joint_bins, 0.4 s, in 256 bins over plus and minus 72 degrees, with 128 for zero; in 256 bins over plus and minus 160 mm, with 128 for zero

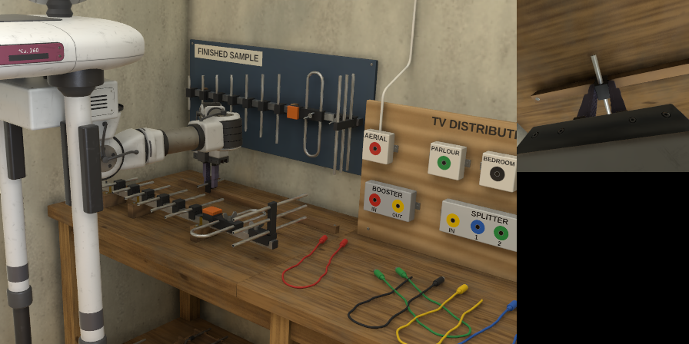R joints 12 91 -94 71 -88 86 -125, 817 249 39, 0 0 -100, 6 -100 0, 21. Torso joints 648. Base. Camera -581 -1287 665, 70 66 -27, 69 -72 3

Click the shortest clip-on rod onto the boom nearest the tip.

128 130 129 129 129 130 128 0 128 128 128 128
